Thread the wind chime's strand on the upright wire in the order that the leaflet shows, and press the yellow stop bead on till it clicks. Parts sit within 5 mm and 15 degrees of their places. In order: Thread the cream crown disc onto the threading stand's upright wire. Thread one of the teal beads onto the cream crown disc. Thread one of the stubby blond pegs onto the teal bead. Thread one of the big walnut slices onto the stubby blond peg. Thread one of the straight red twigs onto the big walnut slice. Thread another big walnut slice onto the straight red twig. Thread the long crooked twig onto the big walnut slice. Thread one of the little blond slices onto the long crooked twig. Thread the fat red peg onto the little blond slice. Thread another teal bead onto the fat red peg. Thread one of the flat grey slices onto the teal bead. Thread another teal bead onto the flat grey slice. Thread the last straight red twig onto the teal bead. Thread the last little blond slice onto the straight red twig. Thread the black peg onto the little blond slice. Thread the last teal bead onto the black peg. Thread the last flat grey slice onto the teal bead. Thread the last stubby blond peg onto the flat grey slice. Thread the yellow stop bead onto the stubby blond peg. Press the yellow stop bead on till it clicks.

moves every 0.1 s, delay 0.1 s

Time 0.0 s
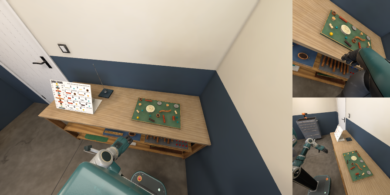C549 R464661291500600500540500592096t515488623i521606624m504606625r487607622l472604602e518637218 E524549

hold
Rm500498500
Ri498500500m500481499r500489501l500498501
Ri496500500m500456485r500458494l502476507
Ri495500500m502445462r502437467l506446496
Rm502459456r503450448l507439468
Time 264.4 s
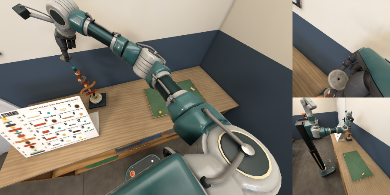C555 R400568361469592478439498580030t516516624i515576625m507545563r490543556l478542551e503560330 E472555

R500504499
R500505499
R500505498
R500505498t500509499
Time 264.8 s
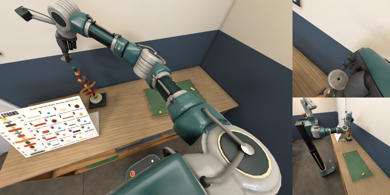C555 R401569362469592478439498580030t516516624i515576625m507545563r490543556l478542551e503561330 E472555

R499504498
R499504498
R500503498
hold
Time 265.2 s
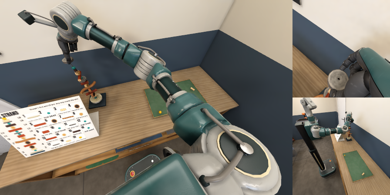C555 R400571361469592478439498580030t516516624i515576625m507545563r490543556l478542551e504562330 E472555

R500500499
hold
hold
R500507498
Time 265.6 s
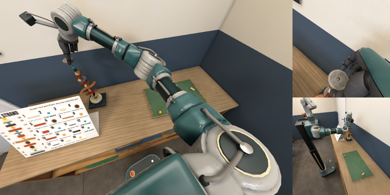C555 R400572362469592478439498580030t516516624i515576625m507545563r490543556l478542551e504562330 E472555

R500514498
R500517498499500499500
R499512498t500507499i501493499
R499507498500500500500t500502500i500498500
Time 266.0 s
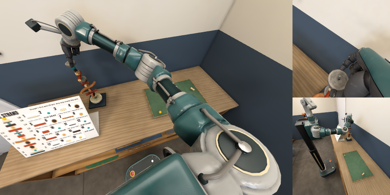C555 R401577362469593478439499580030t516516624i515576625m507545563r490543556l478542551e504565330 E472555

R500504498t500499500i500501500
Rt500499500i500501500
R500500499t500498500i500502500
Rt500498500i500502500
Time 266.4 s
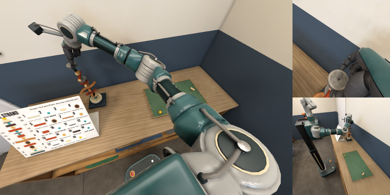C555 R401579362469592478440499580032t515514624i515578626m507545563r490543556l478542551e505567330 E472555

Rt500497500i500503500
Rt500498500i500503500m500499505r500500503l500499501
Rm500499506r500499504l500498505
Rm500500506r500498507l500498504
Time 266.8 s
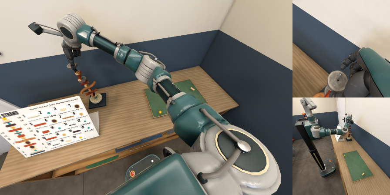C555 R400579362469592478440499580036t515512625i515581626m507544565r490543558l478541551e505566330 E472555

R500499498m499500506l501499506
Rm499499505r499500503
Rm500499504r500500502l501500504
Rr500500502l500500502
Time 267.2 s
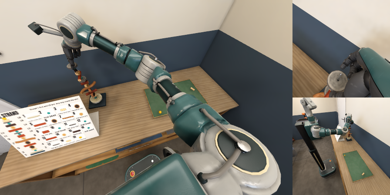C555 R401578362469592478440499580036t515511625i515582626m506543573r490541564l479539558e505566330 E472555

hold
R507495503r500499501
R520488511r500499501
R531488514500504500500
R536498510500510500500
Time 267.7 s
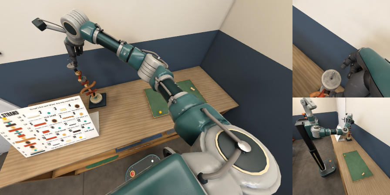C555 R406575365469592478440498580036t515511625i515582626m506543574r490540566l479539559e507566331 E472555

R539509505500516500500t500505500i500495500
R543515503500519500500e539515506
R546518503500520500500i500495500
R547518503500520499500t499504500i500497500
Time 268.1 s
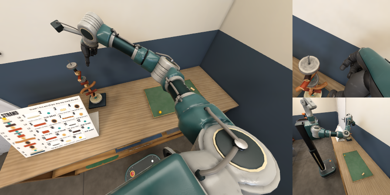C555 R422579368464592486460498591030t515515625i515577626m506543574r490540566l479539559e521571334 E472555

R547518503499521499500t500503499i501496499
R546518503499521499500t500501500i500499500
R547519503500520500500t500501500i500497500
R547518503500520500500t500505499i500494499m500500498r500500498l500500499
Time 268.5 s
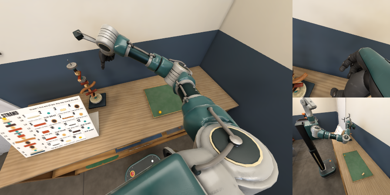C555 R441587370462592496488499599026t515518624i515574625m506543574r490540566l479539559e536577333 E472555

R547518503500521499500t500501500i500501500m500500501r499500500l501500500e532508494
R546518503499521499500i500503500r500500501e530505494
R546518503499520499500r500500501l500500501
R547518503500520499500
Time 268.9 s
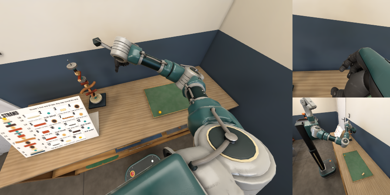C555 R460595373462592507517499599024t515519624i515574625m507543574r490540566l479539559e550581331 E472555

R547517503500521499500
R546518503500521500500
R546518504500520500500
R546518504500520499500
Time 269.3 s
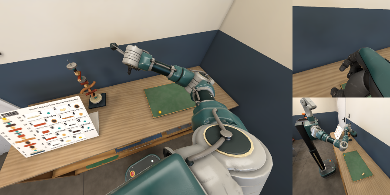C555 R480602375465592518545500589025t515519624i515575625m506543575r490540566l478539560e561584327 E472555

R546517504500521499500e524500490
R546518503500521500500
R546518503500521500500
R546517503499520500500
